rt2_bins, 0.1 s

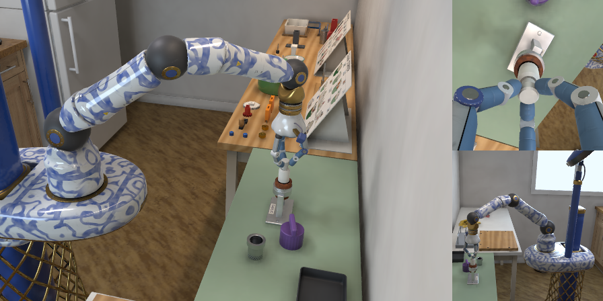R 609 145 180, 1 0 -100, -99 15 -1, 18, tips 0 -16 146, 15 9 146, -15 8 146. Camera 580 -925 808, -11 86 -49, 99 14 2

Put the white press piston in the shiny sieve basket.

0 126 120 135 128 128 124 249 128 128 128 128 128 128 128 128 128
